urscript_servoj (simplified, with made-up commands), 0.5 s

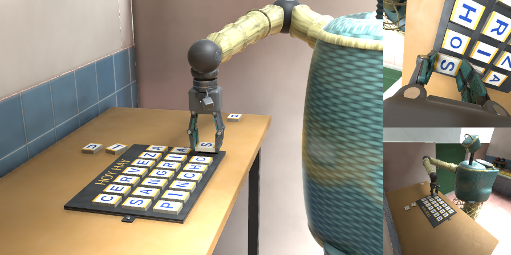R joints 104 28 83 129 100 83 -17, 489 38 46, 0 0 -100, 90 45 0, 54. Torso joints 544. Base. Camera -321 1038 508, 62 -72 -31, -76 -65 -3
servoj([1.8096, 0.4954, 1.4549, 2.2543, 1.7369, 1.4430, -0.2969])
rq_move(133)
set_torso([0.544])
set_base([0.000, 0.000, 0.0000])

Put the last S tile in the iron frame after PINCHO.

servoj([1.8052, 0.5024, 1.4439, 2.2515, 1.7266, 1.4368, -0.2724])
rq_move(146)
set_base([0.000, 0.000, -0.0005])
